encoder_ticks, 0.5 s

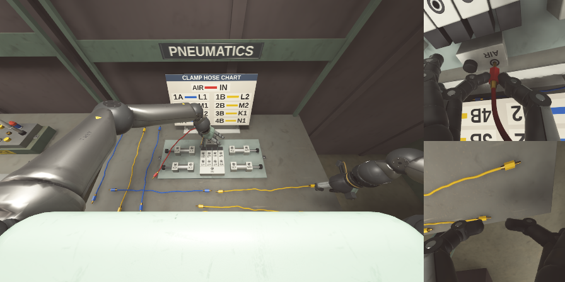R joints 72 98 -106 114 -57 -11 -160, 282 -520 152, 0 1 -100, -13 -99 -1, 27, tips 0 -23 129, 23 102 129, 0 22 130, -23 100 131. L joints 73 13 -107 71 -48 -21 34, 619 17 93, 32 -12 -94, 35 94 0, 8, tips 0 13 144, 23 -78 145, 0 -12 145, -23 -84 143. Torso joints 925. Base. Head 0 57. Camera 125 -3 817, 54 0 -84, 0 -100 0
2862,3163,844,3350,1399,1923,232,27,0,-23,129,23,102,129,0,22,130,-23,100,131,2876,2193,833,2854,1498,1810,2433,8,0,13,144,23,-78,145,0,-12,145,-23,-84,143,925,0,0,2048,2048,2699

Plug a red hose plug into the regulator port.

2862,3162,844,3349,1399,1924,233,28,0,-23,129,23,102,129,0,22,130,-23,103,128,2867,2188,829,2840,1508,1810,2425,0,0,-14,129,23,-78,145,0,27,119,-23,-89,139,924,0,0,2048,2048,2699
